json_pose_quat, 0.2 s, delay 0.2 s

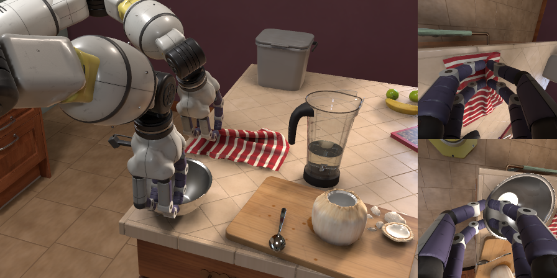R 642 26 77, 5 20 -98, 26 94 20, 0, tips 30 -10 231, 29 14 232, -29 15 233, -29 -8 231. L 755 470 59, 20 46 -86, 31 81 50, 0, tips 30 9 236, 29 -16 235, -29 -14 236, -29 11 236. Camera 722 -990 816, 2 88 -48, 100 -1 2
{"right": {"position": [0.642, 0.026, 0.077], "rotation": [0.013, 0.132, 0.986, 0.102], "gripper": 0.000, "thumb": [0.030, -0.010, 0.231], "index": [0.029, 0.014, 0.232], "middle": [-0.029, 0.015, 0.233], "ring": [-0.029, -0.008, 0.231]}, "left": {"position": [0.755, 0.470, 0.059], "rotation": [0.057, 0.181, 0.948, 0.254], "gripper": 0.000, "thumb": [0.030, 0.009, 0.236], "index": [0.029, -0.016, 0.235], "middle": [-0.029, -0.014, 0.236], "ring": [-0.029, 0.011, 0.236]}}

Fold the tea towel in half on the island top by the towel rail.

{"right": {"rotation": [0.014, 0.132, 0.986, 0.104], "thumb": [0.028, 0.009, 0.222], "index": [0.031, -0.022, 0.212], "middle": [-0.026, -0.021, 0.214], "ring": [-0.027, 0.025, 0.212]}, "left": {"position": [0.734, 0.418, 0.055], "rotation": [0.069, 0.170, 0.914, 0.361], "thumb": [0.030, -0.004, 0.230], "index": [0.029, 0.001, 0.228], "middle": [-0.029, 0.004, 0.228], "ring": [-0.029, -0.006, 0.228]}}
